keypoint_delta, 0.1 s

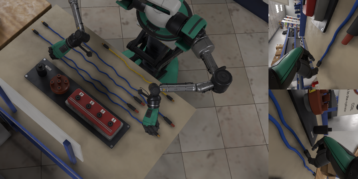R -279 1527 878, -50 77 40, -62 1 -79, 15, tips 15 25 124, 15 68 126, 6 43 74, -10 40 66, -21 39 60. L 254 1525 462, 50 76 -41, 63 1 78, 14, tips 15 -26 124, 15 -67 125, 6 -44 74, -10 -40 66, -22 -39 60. Base. Camera 1559, 9 91 41, 100 -10 0

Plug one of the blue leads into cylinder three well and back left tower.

R500516501498500496503500503t500500500i500500500m500500501r500501500l500500500 L501515500502501503497501496t500501501i500499501m499500500r500501500l500500499
